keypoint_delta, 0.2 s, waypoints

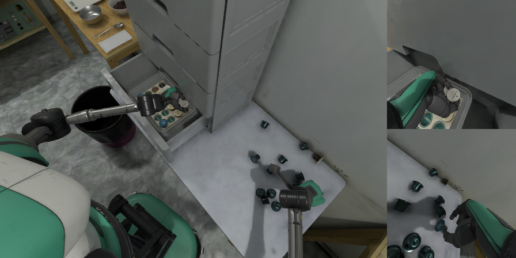R 350 791 113, 6 99 -12, 89 0 45, 19, tips 15 23 124, 15 71 125, 6 43 74, -10 40 66, -22 39 60. L -62 769 484, 51 86 -1, -1 0 -100, 14, tips 15 -27 124, 16 -66 125, 7 -45 62, -10 -42 56, -22 -42 51. Base. Camera 850, -2 90 43, 100 3 0

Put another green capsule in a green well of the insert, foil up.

R500516498497501498505501502t500500500i500500500m500500501r500500500l501500500 L503508498496504519496503491t501490498i501510498m500500500r500500500l500500500 B500500500
